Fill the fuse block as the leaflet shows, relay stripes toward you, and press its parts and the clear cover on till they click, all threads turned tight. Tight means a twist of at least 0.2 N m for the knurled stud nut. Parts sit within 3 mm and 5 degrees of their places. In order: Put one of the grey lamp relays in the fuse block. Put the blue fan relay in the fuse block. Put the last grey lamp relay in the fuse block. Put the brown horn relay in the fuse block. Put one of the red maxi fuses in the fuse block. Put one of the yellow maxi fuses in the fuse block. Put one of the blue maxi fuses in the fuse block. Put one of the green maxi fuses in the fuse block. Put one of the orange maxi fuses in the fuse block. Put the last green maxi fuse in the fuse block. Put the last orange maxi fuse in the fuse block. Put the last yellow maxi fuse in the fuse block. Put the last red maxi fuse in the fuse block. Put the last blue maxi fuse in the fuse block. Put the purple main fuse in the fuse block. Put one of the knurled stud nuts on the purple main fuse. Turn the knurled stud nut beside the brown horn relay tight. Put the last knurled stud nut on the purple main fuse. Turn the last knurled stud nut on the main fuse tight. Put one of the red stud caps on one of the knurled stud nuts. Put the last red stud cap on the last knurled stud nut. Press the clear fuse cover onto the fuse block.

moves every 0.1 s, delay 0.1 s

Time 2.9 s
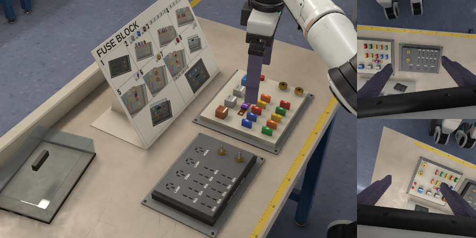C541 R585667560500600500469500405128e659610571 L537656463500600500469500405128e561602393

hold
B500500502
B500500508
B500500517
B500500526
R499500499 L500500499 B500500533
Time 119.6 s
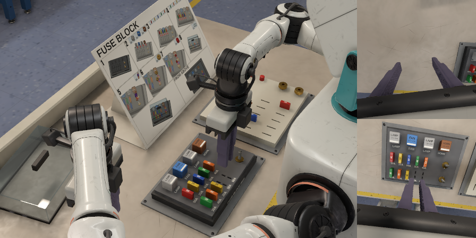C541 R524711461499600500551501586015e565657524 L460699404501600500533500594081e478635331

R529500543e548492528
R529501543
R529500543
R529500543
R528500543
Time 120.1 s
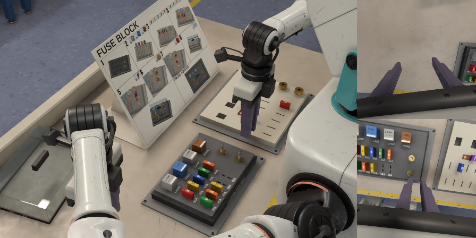C541 R540710485499600499551501586020e593654539 L460699404500600500533500594081e478635331

R529500544501500499500
R529500544
R529500543
R528500543
R528500544
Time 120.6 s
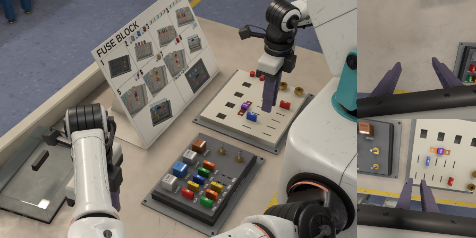C541 R556710509499600500551501586020e623656542 L460699404501600500533500594081e478635331

R529501544
R527505541
R520520530
R512533519
R506532509
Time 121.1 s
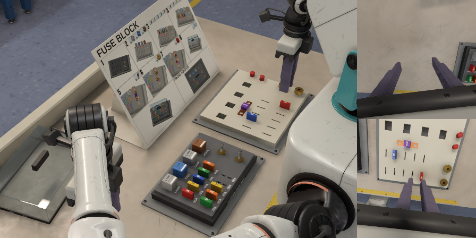C541 R570714530500600499551501586020e645658537 L460699404500600500533500594081e478635331

R502522503
R500511500
hold
hold
hold
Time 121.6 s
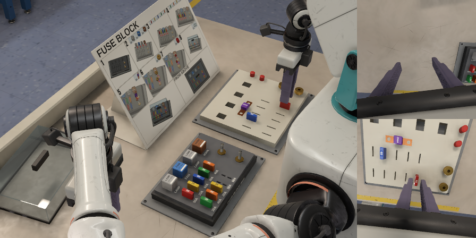C541 R572724533500600500551500586020e647660536 L460699404500600500533500594081e478635331

R499507500
R499513500
R500516500
R500515500
R500509500
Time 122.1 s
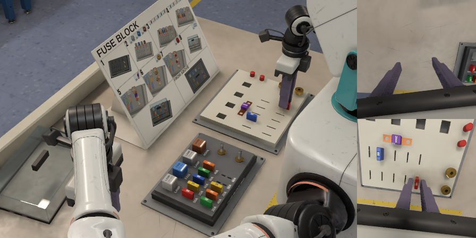C541 R572731533500600500551500586020e647661536 L460699404500600500533500594081e478635331

hold
hold
R501500500500500500480
hold
R500500500
hold
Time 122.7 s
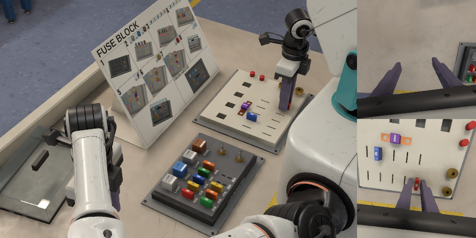C541 R572731533500600500551500586020e647661536 L460699404500600500533500594081e478635331

hold
hold
hold
hold
R500491500
R499480498
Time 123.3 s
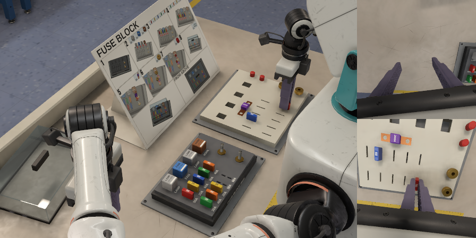C541 R572731533500600500551500586008e647661536 L460699404500600500533500594081e478635331

R494469491
R488464482
R480470470e471495511
R474482460e460494513
R471492456e453498511
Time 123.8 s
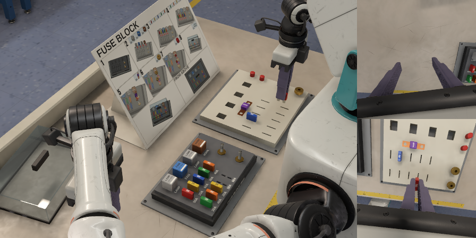C541 R565715523500600501551500586008e640659538 L460699404500600500533500594081e478635331

R469497454e449501509
R469499454
R469500454
R469500454
R469500454
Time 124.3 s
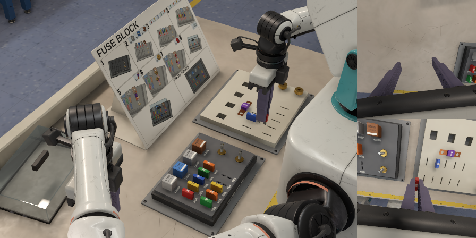C541 R548714498501600501551499586008e611659542 L460699404500600500533500594081e478635331

R469500454
R469500454e446497482
R469501454e447495477
R470503455
R471509457
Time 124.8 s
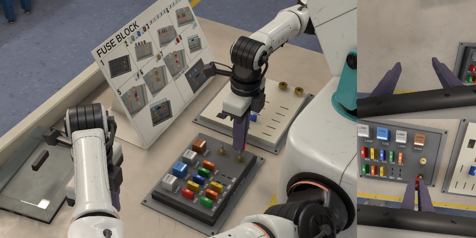C541 R531714472501600501551499586008e579657533 L460699404500600500533500594081e478635331

R474515462
R483518475
R492517488
R497511496
hold
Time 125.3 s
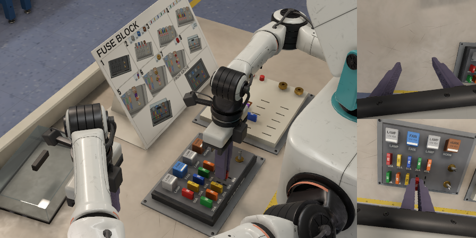C541 R522722458500600500551500586008e562660521 L460699404500600500533500594081e478635331

hold
hold
R501503500
R501506500
R500507500
R500507500
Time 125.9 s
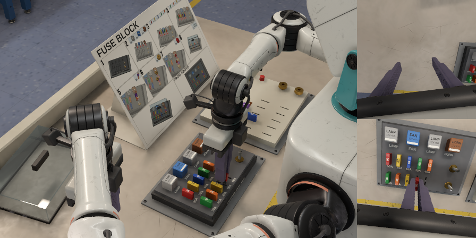C541 R522724458500600500551500586008e563662521 L460699404500600500533500594081e478635331

R500508500
R500510500
R500512500
R500512500
R500512500
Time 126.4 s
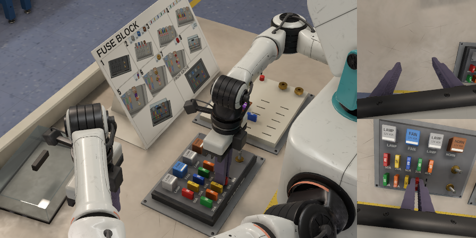C541 R522727458500600500551500586008e563663521 L460699404500600500533500594081e478635331

R500508500
R500503500
R500499500
R500498500
hold
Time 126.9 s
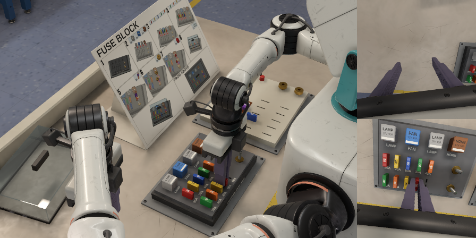C541 R522728458500600500551500586008e563664521 L460700404501600500533500594081e478635331

hold
hold
R500498500500500500510
R500498500500500500507
hold
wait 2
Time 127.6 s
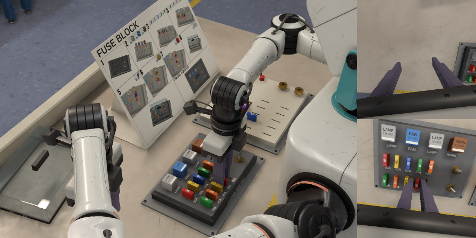C541 R522727458500600500551500586018e563664521 L460699404500600500533500594081e478635331

hold
R500499500
R500492500
R501482500500500500505
R502470505
R505464512
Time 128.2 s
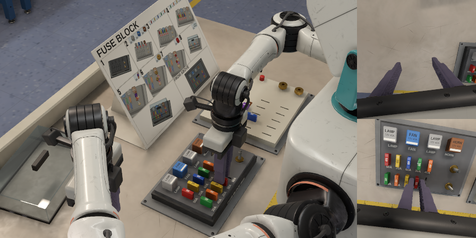C541 R522722458500600500551500586015e563660522 L460699404500600500533500594081e478635331

R511475527
R517490542
R520498549
R520500549
R520500549
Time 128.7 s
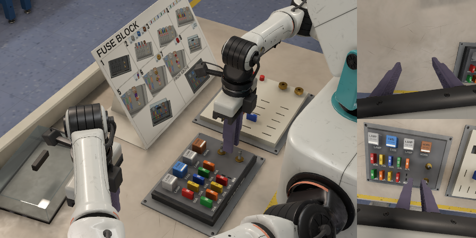C541 R529713475499600500551501586020e577657532 L460699404500600500533500594081e478635331

R520501550
R520501550
R519500549
R519500549
R519502547
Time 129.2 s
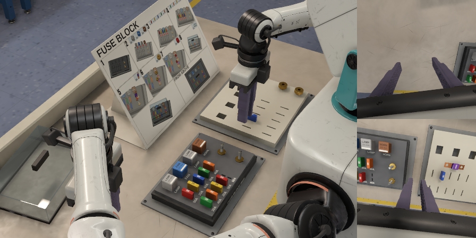C541 R540713502500600499551501586020e603659541 L460699404500600500533500594081e478635331

R516514538
R511526527
R505527514
R501521504
R500511500
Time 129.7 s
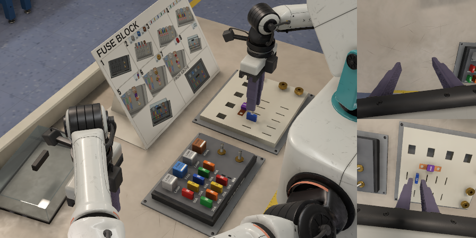C541 R547721520500600499551501586020e618662542 L460699404500600500533500594081e478635331

hold
R500500500
hold
R500501500
R500507500
R500513500
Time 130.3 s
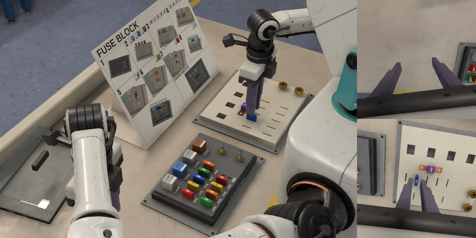C541 R547724520500600500551500586020e618663542 L460699404500600500533500594081e478635331

R500516500
R499515500e500501500
R500509500
hold
hold
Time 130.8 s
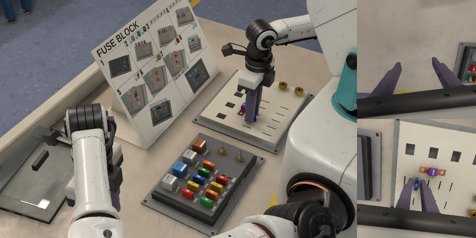C541 R547731520500600500551500586020e619665542 L460699404500600500533500594081e478635331

R500500500500500500480
hold
hold
hold
hold
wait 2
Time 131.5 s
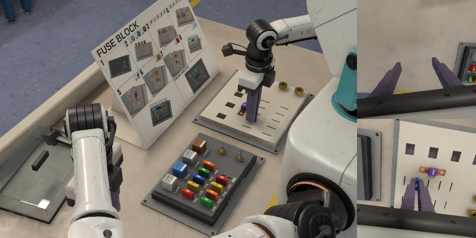C541 R547731520500600500551500586008e619665542 L460699404500600500533500594081e478635331

hold
R500492500
R499482498
R497471492
R494465483
R489470471
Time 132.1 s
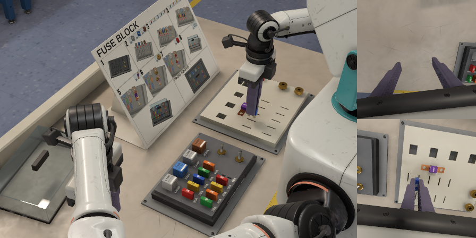C541 R545720516500600500551500586008e616661542 L460699404500600500533500594081e478635331

R484479460
R482489454
R482496451
R481499451
R481500451
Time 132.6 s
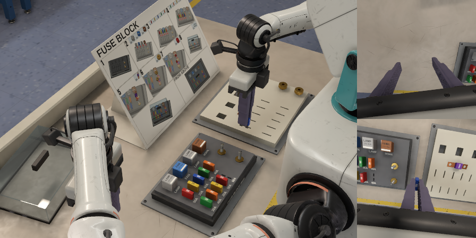C541 R537714494500600501551499586008e598659540 L460699404500600500533500594081e478635331

R481502452e455495482
R482504452e458496480
R483509455e461503478 Le499501500
R485515461
R490518474
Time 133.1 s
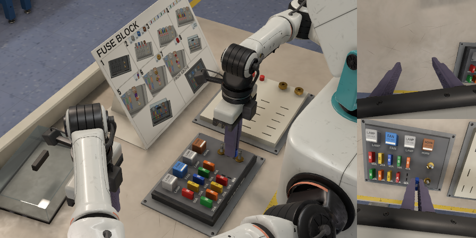C541 R527717469501600501551499586008e573658530 L460699404500600500533500594081e478635331

R495517488
R498510497
hold
hold
hold
R501502500
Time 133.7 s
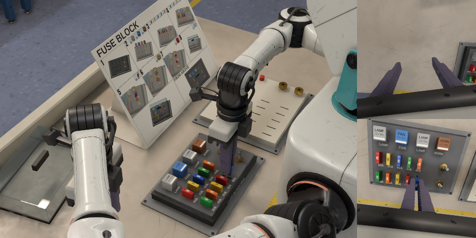C541 R525723464500600500551500586008e568662525 L460699404500600500533500594081e478636331

R501505500
R500507500
R500507500
R500509500
R500510500
